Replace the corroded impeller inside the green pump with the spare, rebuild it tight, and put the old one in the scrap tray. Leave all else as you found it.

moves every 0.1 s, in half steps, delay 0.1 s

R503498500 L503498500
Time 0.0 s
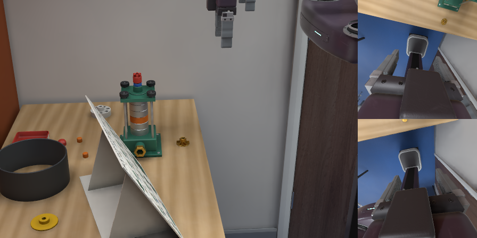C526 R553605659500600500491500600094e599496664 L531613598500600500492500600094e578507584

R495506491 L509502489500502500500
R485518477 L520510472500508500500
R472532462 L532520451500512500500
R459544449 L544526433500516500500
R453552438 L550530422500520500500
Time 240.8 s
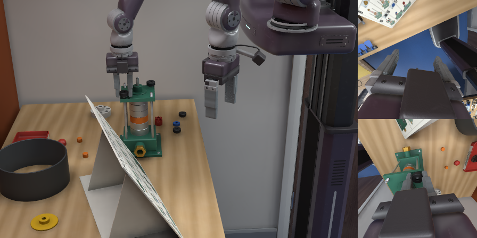C526 R458667627500600500401500511027e498555646 L526640546501600500551500586094e539515556

R499498502498612499500
R499498502498612499500
R499498502498612499500
R499498502498612499500
R499498502497612500500
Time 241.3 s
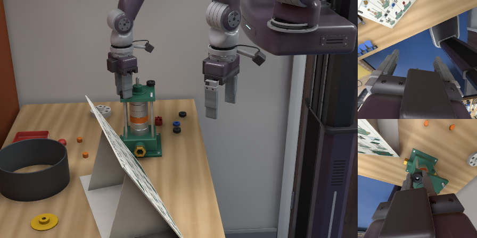C526 R458667627500600501458500591027e498555646 L526640545501600500551500586094e538515556

R499498502499610502500
R497498503499610502500
R497498503499612502500
R497498503499612502500
R499498504499612502500
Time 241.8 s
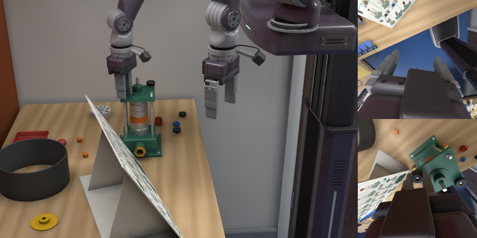C526 R458667627500600500556499583027e498555646 L526640545501600500551500586094e539515556

R499498504499610502500
R499498504500612500500
R499498504500612500500
R499498504500612500500
R499498504500612500500
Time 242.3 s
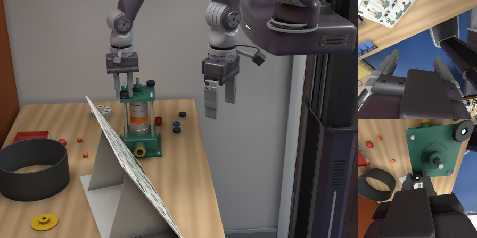C526 R458667627500600500600500495027e498555646 L526640546501600500551500586094e539515556

R501498506500610500500
R501498506500602500500
R501498506500564500500
R502498504500524500500
hold
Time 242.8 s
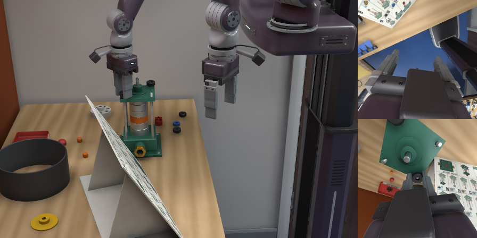C526 R458667627500600500566500425027e498555646 L526640545501600500551500586094e539515556

hold
R502498504500454500510
R502498504500408500509
R502498504500390500500
R502498504500386500500
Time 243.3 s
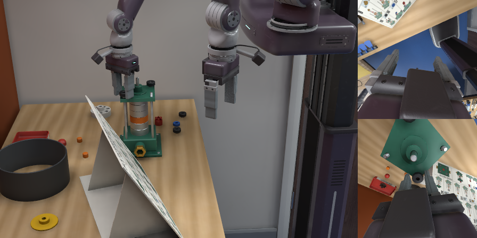C526 R458667627500600500591500457036e498555646 L526640546501600500551500586094e539515556

R502498501500388500500
R502498501499388502500
R503498503499388502500
R503498503500390500500
R502498501500388500500
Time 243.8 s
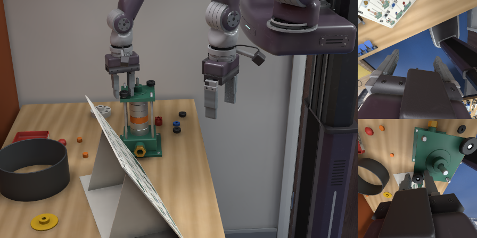C526 R458667627500600500583500556036e498555646 L526640546501600500551500586094e539515556

R502498501500390500500
R502498504500390500500
R503498503500388500500
R503498503500388500500
R503498503502388501500
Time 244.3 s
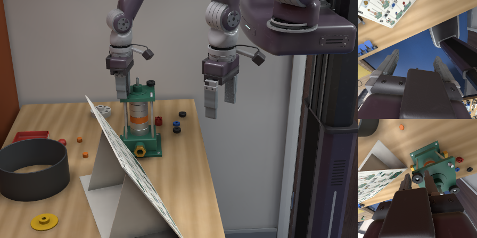C526 R458667627500600500495500600036e498555646 L526640546501600500551500586094e539515556

R503500503502390501500
R502500501500390500500
R502498501500390500500
R502498504500390500500
R502498504500388500500
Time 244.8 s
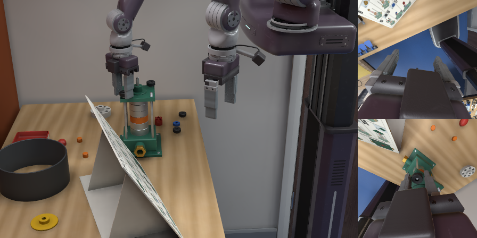C526 R457667627500600500412500547036e498556646 L526640546501600500551500586094e539515556

R503498503499388502500
R502498501499388502500
R502498501500388500500
R502498501502390501500
R502498501500390503500
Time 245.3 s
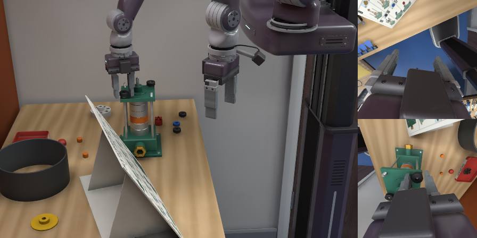C526 R458667627501600500414501448036e498556646 L526640546501600500551500586094e539515556

R502498501499390502500
R502498504500390500500
R502498504500390500500
R502498501500404500464
R502498501500480500500
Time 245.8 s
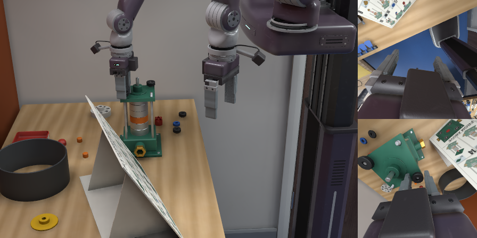C526 R458667627500600500498500400035e498556646 L526640546501600500551500586094e539515556

R502498504500562500500
R502498504500604500500
R503498503500612500500
R503498503500612500500
R502498501500612500500
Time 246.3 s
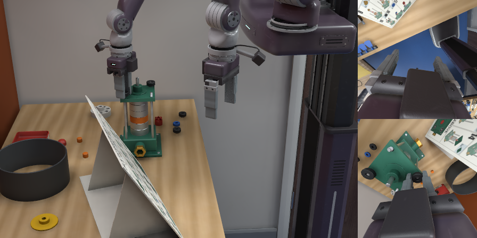C526 R458667627500600500439500421027e498556646 L526640546501600500551500586094e539515556

R502498501500610500500
R502498501500610500500
R502498501500610500500
R502498501500612500500
R500498500500612500500
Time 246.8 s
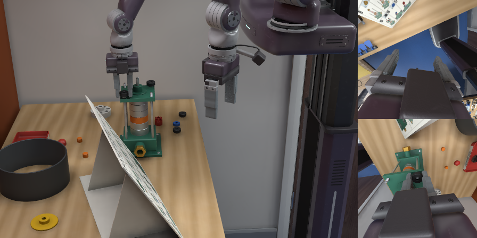C526 R458667627500600500401500511027e498556646 L526640546501600500551500586094e539515556

R500498500498612499500
R499498502498610499500
R499498502497612500500
R499498502497610500500
R499498502498612499500
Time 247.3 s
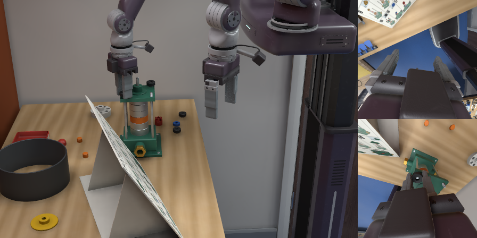C526 R458667627500600500458500591027e498556646 L526640545501600500551500586094e539515556

R499498502498612499500
R497498503499612502500
R497498503499612502500
R497498503499610502500
R497498503499610502500
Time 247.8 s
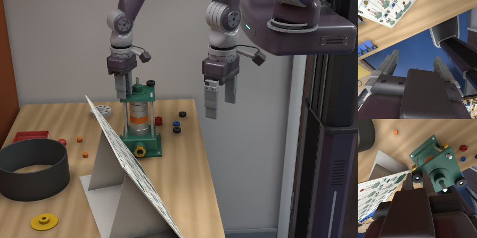C526 R458667627501600500557499582027e498556646 L526640545501600500551500586094e539515556

R499498504499610502500
R499498504499610502500
R499498504500610500500
R499498504500612500500e494496498 Le500500500
R501498506500612500500
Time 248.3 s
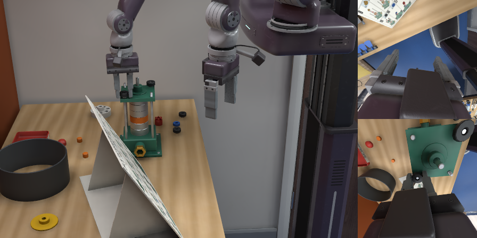C526 R458667627500600500600500495027e498556646 L526640546501600500551500586094e539515556

R501498506500612500500
R501498506500604500500
R501498506500566500500
hold
hold
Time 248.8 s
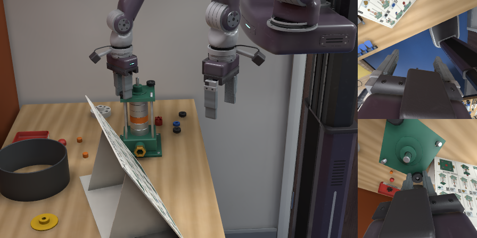C526 R458667627500600500565500424027e498555646 L526640545501600500551500586094e539515556

R502498504500500500500
hold
hold
R502498504500452500510
R502498504500408500509
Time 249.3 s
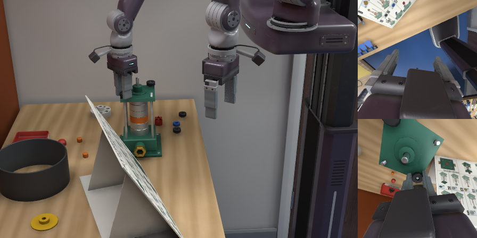C526 R458667627500600500567500426027e498555646 L526640546501600500551500586094e539515556

R502498504500390500500
R502498504500388500500
R502498501500388500500
R502498501500388500500
R503498503500388500500
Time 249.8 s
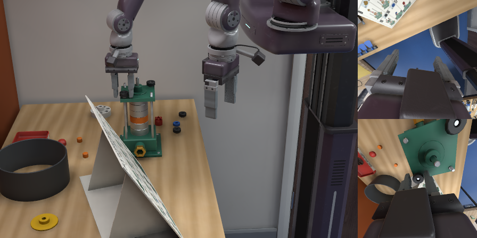C526 R457667627500600500598500519036e498556646 L526640546501600500551500586094e539515556

R503498503499390502500
R503498503500390500500
R503498503500390500500
R502498501500388500500
R500498503500388500500
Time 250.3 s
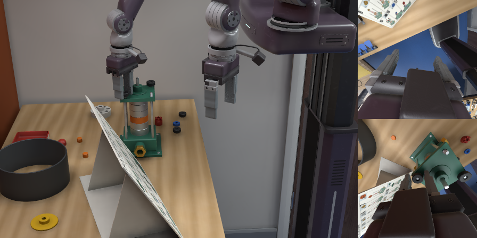C526 R458667627500600500535500594036e498555646 L526640546501600500551500586094e539515556

R502500501500390500500
R503500503500390500500
R503498503500390500500
R500496503499388502500
R500498503499388502500
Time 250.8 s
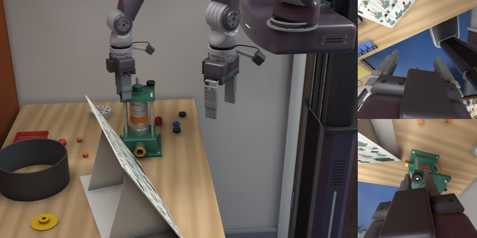C526 R458667627501600500438500578036e498556646 L526640546501600500551500586094e539515556

R503498503502390501500
R503498503502390501500
R502498501500390500500
R502498501500390500500
R503498503499388502500
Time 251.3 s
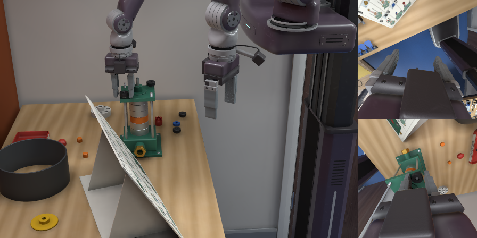C526 R457667627501600500401501488036e498556646 L526640546501600500551500586094e539515556

R503498503499388502500
R502500504502388501500
R500498503502388501500
R502498501500388500500
R503498503500390500500
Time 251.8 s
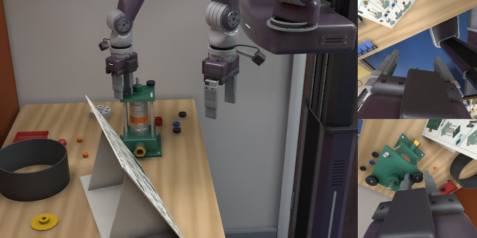C526 R457667627500600501460501408036e498556646 L526640546501600500551500586094e539515556

R503500503499404502463
R502498501499480502500
R502498504500564500500
R502498504500604500500
R503498503498610499500
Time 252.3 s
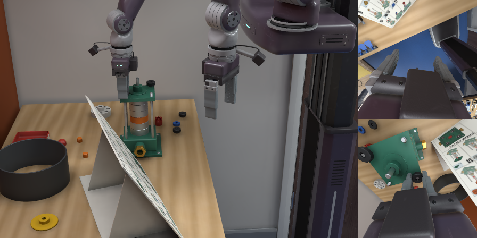C526 R457667627500600500476500403027e498556646 L526640546501600500551500586094e539515556

R503498503498612499500
R502498501498610499500
R502498501500610500500
R502498501500612500500
R502498501500610500500
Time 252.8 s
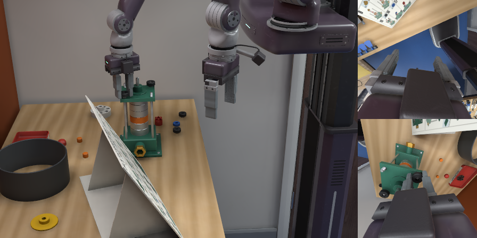C526 R458667627500600500405500470027e498556646 L526640546501600500551500586094e539515556

R502498501498612499500
R500498500498612499500
R499498502498612499500
R499498502498610499500
R499498502498610499500
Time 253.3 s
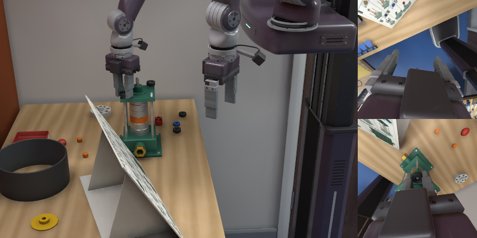C526 R458667627500600500425500566027e498556646 L526640546500600500551500586094e539515556

R499498502498612499500
R499498502497612500500
R497498503499612502500
R497498503499610502500
R497498503499612502500
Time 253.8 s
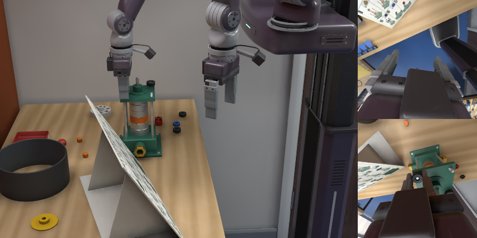C526 R458667627501600500519499598027e498556646 L526640545501600500551500586094e539515556

R497498503499610502500
R497498503499612502500
R499498504499612502500
R499498504500612500500
R499498504500612500500
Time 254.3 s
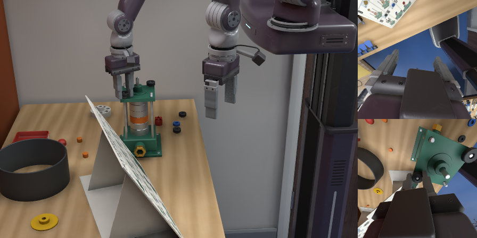C526 R458667627500600500594500535027e498556646 L526640545501600500551500586094e539515556

R499498504500612500500
R501498506500612500500
R501498506500612500500
R501498506500598500510
R501498506500528500500
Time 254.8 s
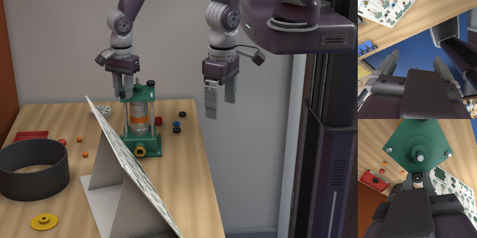C526 R458667627500600500579500439027e498556646 L526640545501600500551500586094e539515556

R502498504500454500500
R503498503500416500500
R503498503500408500500
R502498501500410500500
R502498501499410502500
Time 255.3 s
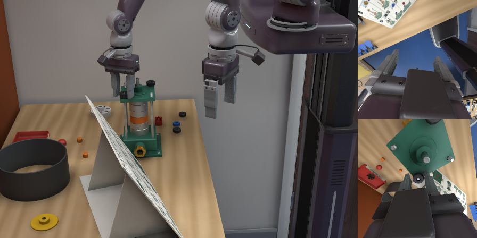C526 R458667627500600500598500483037e498556646 L526640546501600500551500586094e539515556

R502498501499412502500
R503498503500424500463
R503498503500486500500
R500498503500556500500
R500498503500590500500
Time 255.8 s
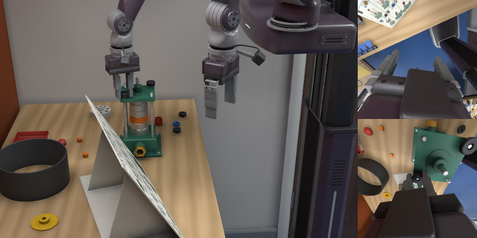C526 R458667627500600500596500528027e498556646 L526640546501600500551500586094e539515556

R500498503500598500500
R500498503500598500500
R499498502500590500500
R499498502500560500500
hold
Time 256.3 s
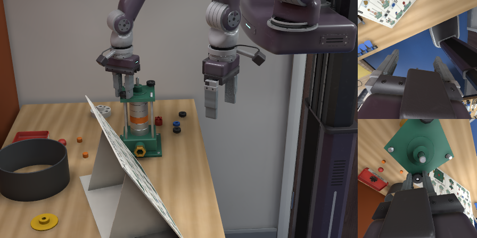C526 R458667627500600501585500448027e498557646 L526640546501600500551500586094e539515556

hold
hold
R502498501500500500500
hold
hold
hold
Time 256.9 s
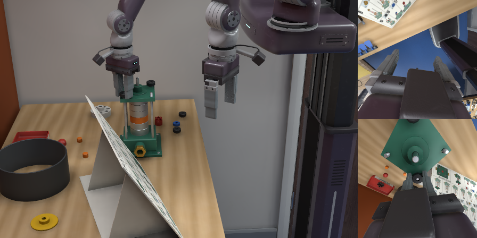C526 R458667627500600501583500444027e498556646 L526640546501600500551500586094e539515556

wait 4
R502498501500500500511
hold
hold
hold
R503494503
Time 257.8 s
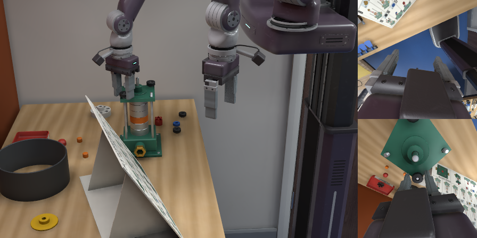C526 R458667627501600501583500444038e498557646 L526640546501600500551500586094e539515556

R502474504499500502500
R503452505499496502500
R513436513499484502500
R527434524500474500509
R548452542501470498500
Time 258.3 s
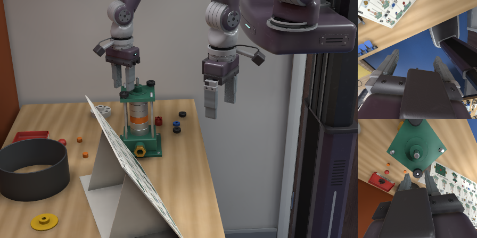C526 R459657628499600500587501450040e502544649 L526640546501600500551500586094e539515556

R565474556501470498500
R576488565501470498500
R581496569501470498500
R584500571501470498500
R584502571501470498500
